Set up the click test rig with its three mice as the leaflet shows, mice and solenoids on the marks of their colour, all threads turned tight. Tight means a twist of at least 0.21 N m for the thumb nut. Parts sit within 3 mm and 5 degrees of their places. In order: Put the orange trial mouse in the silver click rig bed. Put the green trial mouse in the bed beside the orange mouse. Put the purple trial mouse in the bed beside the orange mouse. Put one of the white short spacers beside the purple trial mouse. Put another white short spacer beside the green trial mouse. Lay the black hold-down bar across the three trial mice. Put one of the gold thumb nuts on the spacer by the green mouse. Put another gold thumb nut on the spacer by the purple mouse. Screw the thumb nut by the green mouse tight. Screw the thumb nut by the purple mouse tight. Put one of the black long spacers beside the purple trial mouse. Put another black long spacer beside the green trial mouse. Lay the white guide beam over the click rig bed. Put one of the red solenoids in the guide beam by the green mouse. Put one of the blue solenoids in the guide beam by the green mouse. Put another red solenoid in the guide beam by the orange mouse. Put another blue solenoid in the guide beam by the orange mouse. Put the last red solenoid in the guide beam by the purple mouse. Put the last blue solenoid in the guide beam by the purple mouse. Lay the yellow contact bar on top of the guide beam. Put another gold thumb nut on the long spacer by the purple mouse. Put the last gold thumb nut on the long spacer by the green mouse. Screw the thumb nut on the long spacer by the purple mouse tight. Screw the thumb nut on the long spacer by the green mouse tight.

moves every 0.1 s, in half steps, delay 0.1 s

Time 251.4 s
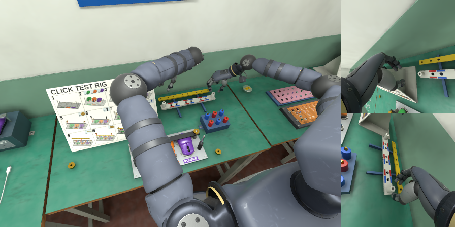C552 R567662420500600500403500523032t515523624i524570625m506570625r490540566l479539559e649601365 L495643398482596477579499438032t515477625i524430625m506430625r490460566l478461560e477581329

L495608503496456502500e551570534
L496580500496468502500e537558521
L497550499498480501500e527538515
L499524498500490500500e513518507
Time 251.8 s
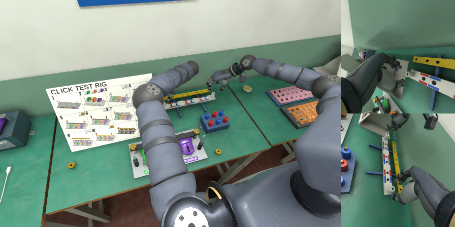C552 R567662420500600500403500523032t515523624i524570625m506570625r490540566l479539559e649601365 L495660398487595471591499459032t515477625i524430625m506430625r490460566l478461560e484592333

Le504506503
hold
hold
hold
L500500500
